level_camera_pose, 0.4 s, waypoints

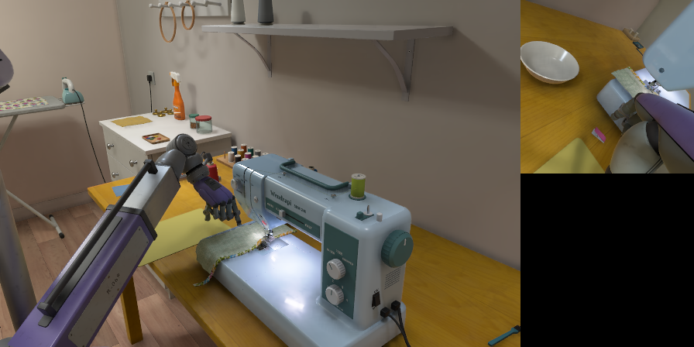R -114 540 1013, 2 100 3, 84 0 -54, 64, tips 15 -10 122, 15 103 118, 6 36 87, -9 32 78, -18 32 70. Camera 579, -1 37 93, 100 2 0
R471635503502600503584500446064t500500500i500500500m500500500r500500500l500500500

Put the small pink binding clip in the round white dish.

R471635503502600503584500446044t501516497i500486503r500500499l500500501
